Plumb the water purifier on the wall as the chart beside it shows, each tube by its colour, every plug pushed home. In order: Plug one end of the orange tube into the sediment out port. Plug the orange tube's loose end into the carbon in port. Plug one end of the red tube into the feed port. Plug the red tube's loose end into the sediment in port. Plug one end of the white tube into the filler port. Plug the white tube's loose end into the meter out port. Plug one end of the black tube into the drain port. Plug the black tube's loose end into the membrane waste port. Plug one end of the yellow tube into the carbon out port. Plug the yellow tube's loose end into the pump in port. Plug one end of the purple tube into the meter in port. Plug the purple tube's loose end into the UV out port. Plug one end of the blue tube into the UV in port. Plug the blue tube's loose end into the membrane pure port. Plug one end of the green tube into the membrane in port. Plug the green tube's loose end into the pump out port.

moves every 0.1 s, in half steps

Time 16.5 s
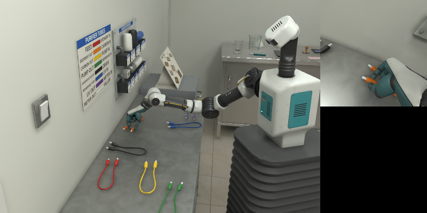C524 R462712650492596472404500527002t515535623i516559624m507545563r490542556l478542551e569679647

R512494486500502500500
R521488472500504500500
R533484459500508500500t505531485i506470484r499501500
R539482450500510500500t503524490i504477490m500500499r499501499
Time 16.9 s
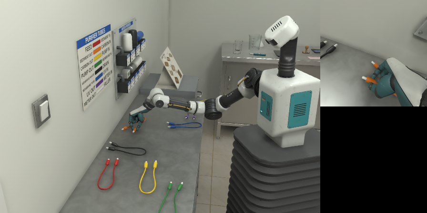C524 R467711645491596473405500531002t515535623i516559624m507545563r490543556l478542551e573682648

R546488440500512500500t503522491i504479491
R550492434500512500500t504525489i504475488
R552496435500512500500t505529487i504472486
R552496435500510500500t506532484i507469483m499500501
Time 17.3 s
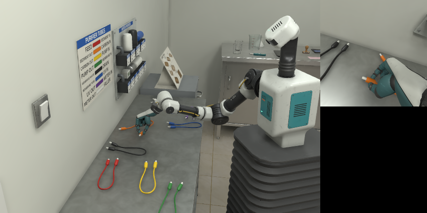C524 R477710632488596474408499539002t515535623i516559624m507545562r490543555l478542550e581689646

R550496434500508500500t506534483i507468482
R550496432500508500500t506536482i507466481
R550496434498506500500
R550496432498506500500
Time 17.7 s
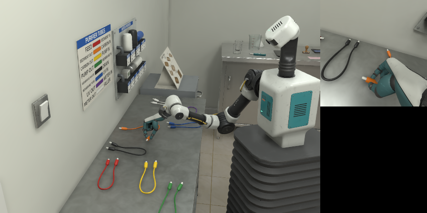C524 R488710619487596474410499544001t515536623i516559624m506545562r490543555l478542550e588697636

R549496438500506498500
R546498440500504498500
R540502446500504500500
R537506454500504500500t506532484i506468483
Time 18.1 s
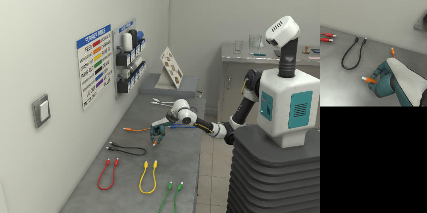C524 R497710607486596475412499547001t514536623i516559624m506545562r490543555l478542550e594704620

R528506464t505525489i505475488m500500499
R521504472t504516495i503483494
R512500485500502500500t501506498i501494498
Rt499500500i500501500m500500501
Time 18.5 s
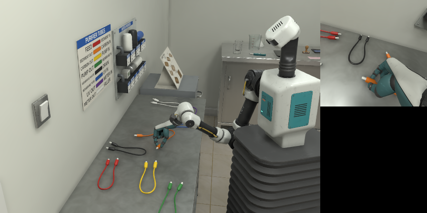C524 R500711603485596475413500549003t515534624i516560625m506545562r490543555l478542550e598706611

Rt499498500i499503500
Rt500496500i500504500
Rt500490500i499509500m500500502r500498504l501498504
Rt500492500i499506500m500499507l500499503
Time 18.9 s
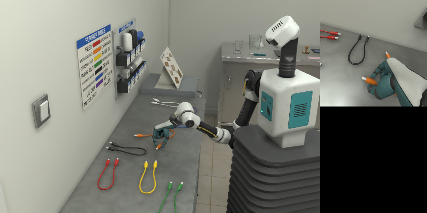C524 R500711603486596475413500549014t514527624i516567625m506545564r490542557l478541552e598706611

Rm500500506r500498507l501498505
Rt501499500m500500505r500499504
Rm500501503
Rm500500502r500500502l500500502
Rm500500502
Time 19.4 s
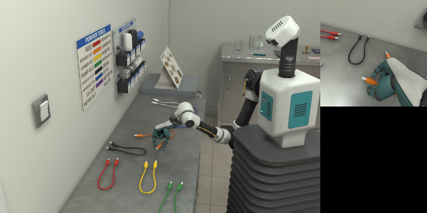C524 R500711603486596475413500549017t515525624i515569625m506545571r490540563l478539557e598706611

R502496499m500500502r500500502l500500502
R505482497m500500502r500500502
R509464496m500500502l501500502
R514446495
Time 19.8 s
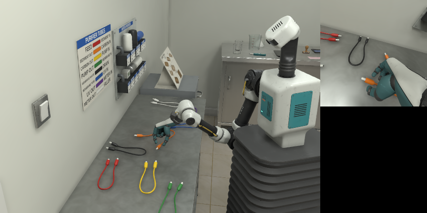C524 R501707603486596475413500549017t515525624i515569625m506544573r490540565l479539559e597706610

R518436494m500499501r500500501
R518434494m500499501
R516442496
R511452497
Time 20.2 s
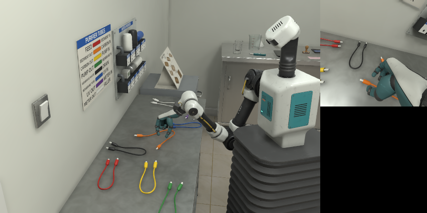C524 R504695602485596475413499549016t515525624i515569625m506543574r490540566l479539560e591705608

R509462496
R507478498
hold
R502496499
hold
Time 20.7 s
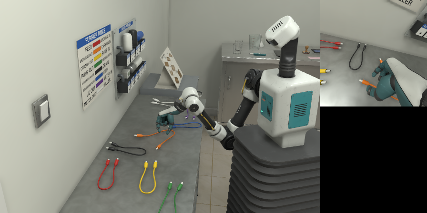C524 R505691602486596475413500549016t515525624i515569625m506543574r490540566l479539560e588704607

hold
hold
R501498496
hold
hold
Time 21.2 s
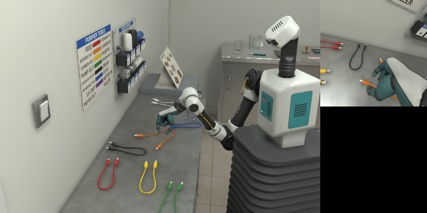C524 R505692602486596475413500549016t515525624i515569625m506543574r490540566l479539560e588704606

hold
R499500489504488499500
R493504480509474498500
R487506470511462499500
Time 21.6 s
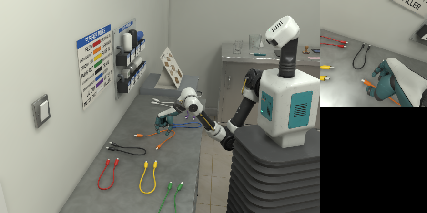C524 R504693599489597477407499538016t515525624i515569625m506543574r490540566l479539560e588704606

R484506465513454499500
R481504460515448500500
R480504456516444500500
R481502454516442504500
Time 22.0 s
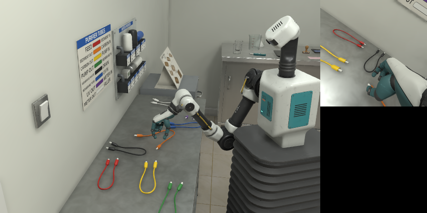C524 R500694591497599485400497501016t515525624i515569625m506543574r490540566l479539560e584702603

R481500454515440506500
R480498456514440510500
R482498456514442512500
R482496456513442514500
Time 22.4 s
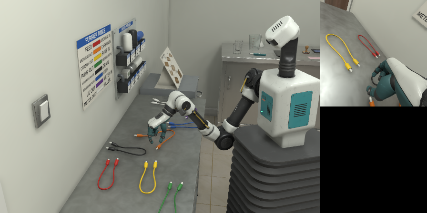C524 R496695583495600494409493459016t515525624i515569625m506543574r490540566l479539560e579700601

R480492456511442515500
R480490456510442517500
R480490456510444519500
R481488454509444523500
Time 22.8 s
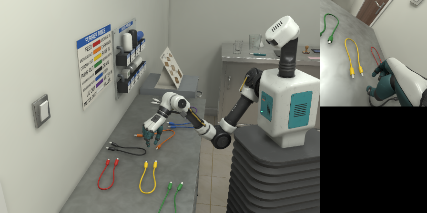C524 R491694574484599497435488425016t515525624i515569625m506543574r490540566l479539560e575698599

R481486452508444527500
R483482452505446528500
R483480452505448528500
R481478452505450530500
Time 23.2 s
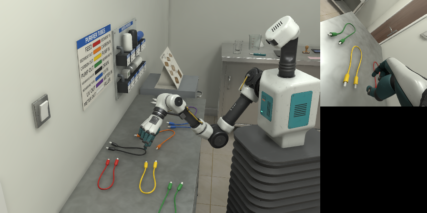C524 R486690564467594492471482406016t515525624i515569625m506543574r490540566l479539560e571695597

R483478452502452532500
R488478460501460529500
R490478465499466527500
R493482471499472520500
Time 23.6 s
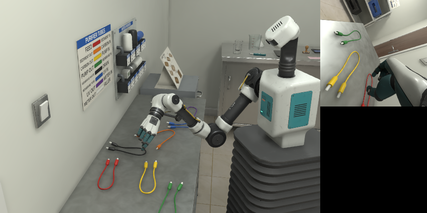C524 R483686555452586481502480402016t515525624i515569625m506543574r490540566l479539560e567693595

R495486478498478514500
R497490487500488508500
hold
hold
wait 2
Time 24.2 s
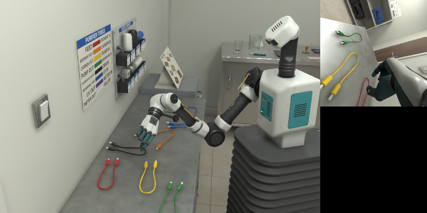C524 R482685553450583477511480403016t515525624i515569625m506543574r490540566l479539560e566692594

hold
B498497500
B496492500
B493486500
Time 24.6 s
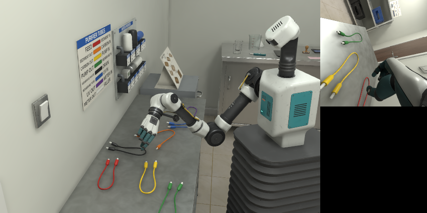C524 R482685555450583477511480403016t515525624i515569625m506543574r490540566l479539560e566692596

B489481500
B486475500
B484470500
B481466500
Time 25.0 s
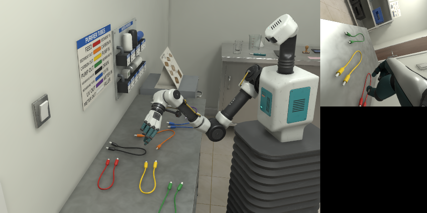C524 R486685567450583477510480403016t515525624i515569625m506543574r490540566l479539560e569692607

B479463500
B477459500
B476456499
B475455499
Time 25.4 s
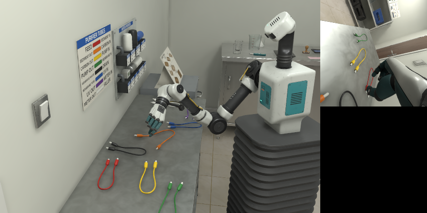C524 R491685587450583477510480403016t515525624i515569625m506543574r490540566l479539560e574692626

B475454500
B475454500
B475454500
B475455500
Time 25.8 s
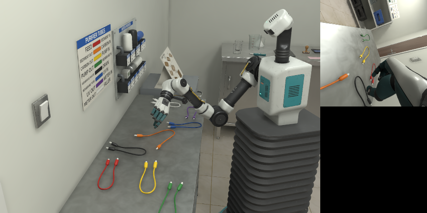C524 R496685609450583477510480403016t515525624i515569625m506543574r490540566l479539560e579692647

B477458500
B478461499
B480464499
B482468500
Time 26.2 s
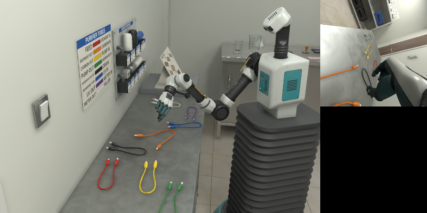C524 R501685627450583477510480403016t515525624i515569625m506543574r490540566l479539560e584691666

B485472500
B488477500
B490482500
B493488500
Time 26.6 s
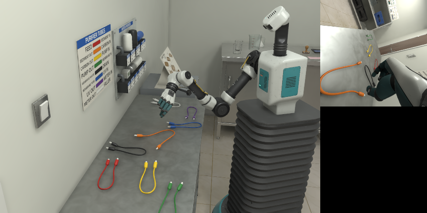C524 R503685637450583477510480403016t515525624i515569625m506543574r490540566l479539560e587691677

B497494500
hold
hold
hold
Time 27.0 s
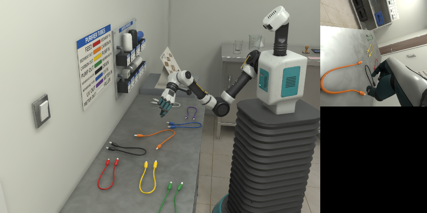C524 R503685637450583477510480403016t515525624i515569625m506543574r490540566l479539560e588691678

hold
R502496499500498500500
R497502489503488505500
R492510475506476510500
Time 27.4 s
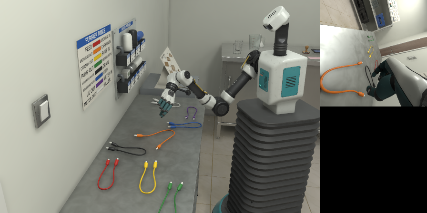C524 R503686636449583476516481403016t515525624i515569625m506543574r490540566l479539560e587691678

R487518462507462514500
R485518453506454516500
R487518445505446520500
R492516442500444523500
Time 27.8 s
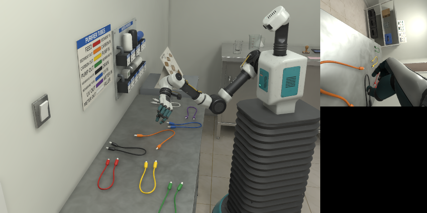C524 R500690626450578461550489414016t515525624i515569625m506543574r490540566l479539560e581686674

R497510439496442526500
R501506438491442527500
R505500439487446528500
R508502442485448525500
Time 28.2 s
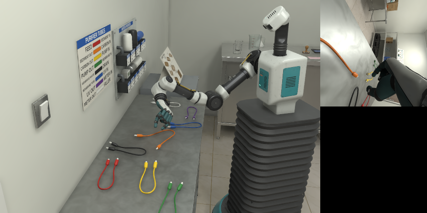C524 R500692612457565437581496441016t515525624i515569625m506543574r490540566l479539560e575678670

R510510453484458521500
R508522467485470517500
R504538483491482510500
R501542494
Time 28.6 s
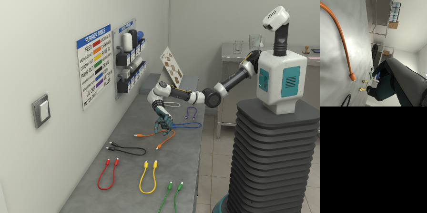C524 R501697606465555424591500458016t515525624i515569625m506543574r490540566l479539560e572673667

R502530500
R504512501500502500500
hold
hold
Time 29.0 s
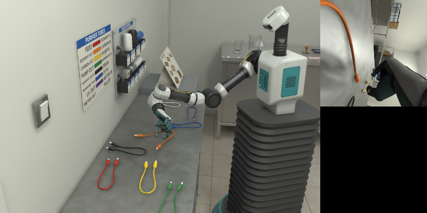C524 R501700606465555424591500458016t515525624i515569625m506543574r490540566l479539560e572673667

R501514494
R500534492
R499546489
R498544491
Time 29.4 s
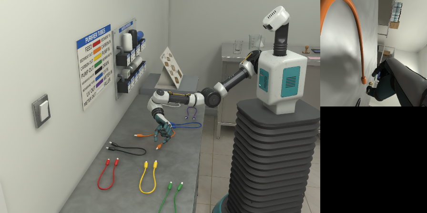C524 R501708605465555424591500458016t515525624i515569625m506543574r490540566l479539560e571672667

R500538492
R501526494
R503512497
R502502499
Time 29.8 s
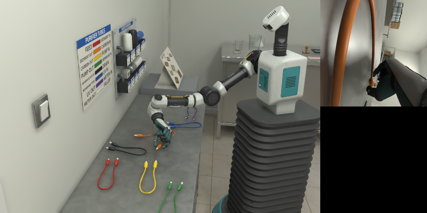C524 R500713604465555424591500458016t515525624i515569625m506543574r490540566l479539560e570669666

hold
Rt500502500i500497500
Rt501508499i501492499m500500499r500500499l500500499
Rt502522494i503479494m500500497r500500497l500500497
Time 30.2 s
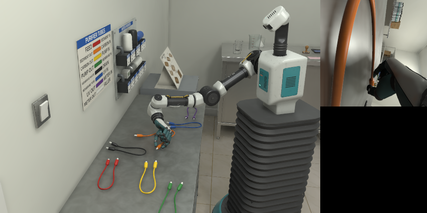C524 R500713604465555424591500458008t516530623i516563624m506543573r490540566l479539559e570669666

Rt500505499i500495499m500501500r500500499l500500499
Rt501513496i502487496m500500499r500500499l500500499
Rt502525490i504476489m500500497r500500497l501501498
Rt503530486i505471485
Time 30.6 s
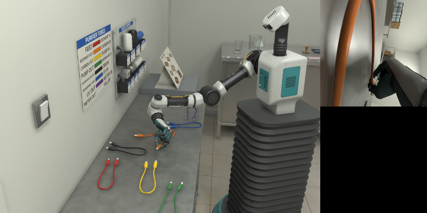C524 R500713604465555424591500458002t515535623i517559624m506544570r490540563l479540557e570669666

Rt504530485i505471484m500500497r500500497l501501498
Rt505532484i505468482m500500497r500500497l500500498
Rm500500497l500500498
Rm500500497r500501497l500500498
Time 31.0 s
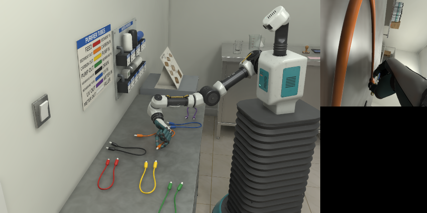C524 R500713604465555424591500458001t515535622i517559624m507544567r490540559l479540554e570669666

hold
Rm500500497r500501498l500501498
hold
hold
Rm500501499r500501499l500501499
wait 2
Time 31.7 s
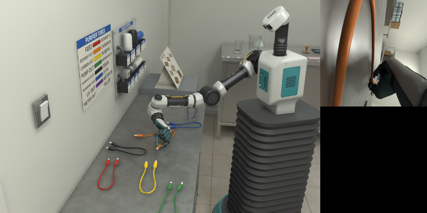C524 R500713604465555424591500458001t515535622i517559624m507545563r490542556l478542551e570669666

hold
hold
R504496499
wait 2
R504496499
Rt506532484r500501499
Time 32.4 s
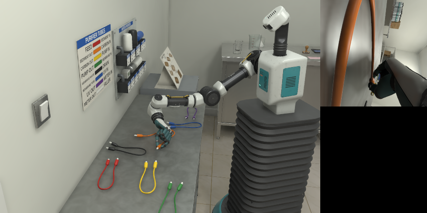C524 R501713604465555424591500458001t515535622i517559624m507545563r490542556l478542551e570670666

R504492499
R500470500
R498444501
R491418510500502500500
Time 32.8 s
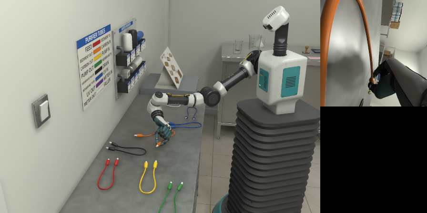C524 R500708604465555424591500458002t515535622i517559624m507545563r490543556l478542551e570670666

R487404526502508499500
R474400555506518500500
R463412579511526499500
R457420594513532497500
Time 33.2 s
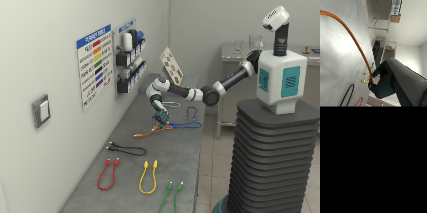C524 R494690615457558431585502448002t515535622i517559624m507545563r490543556l478542551e569671672

R458424599511534497500
R464426600511536499500
R468426601511538499500
R474424603509540498500
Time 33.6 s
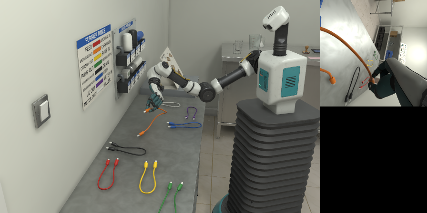C524 R485675637442564449569505428002t515535622i517559624m507545563r490543556l478542551e566669683

R478422604506540500500
R486418604506540500500
R493414601504542501500
R502412598501542502500
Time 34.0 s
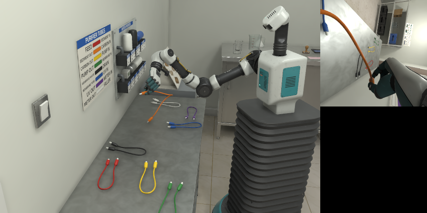C524 R480659659431566471545508411002t516535623i517559624m507545563r490543556l478542551e565667695

R508412597501542502500
R516410593499542504500
R522408592497542505500
R533410591495544505500
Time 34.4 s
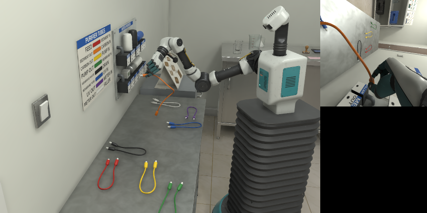C524 R482640680424564492516508402002t516535623i517559624m507545563r490543556l478542551e566663709

R537414590492544506500
R529426588490542506500t507532484
R511440585488538505500
R474462563493524504500
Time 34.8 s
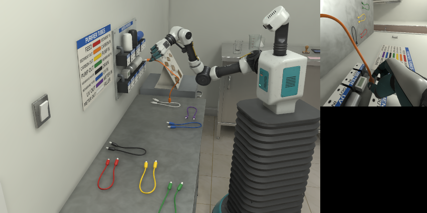C524 R487625700422562511486501401002t517535623i517559624m507545563r490543556l478542551e569658724

R444482535497512503500
R440496510500502500500
R455500497
R479498495502498500500t502533484i506468483
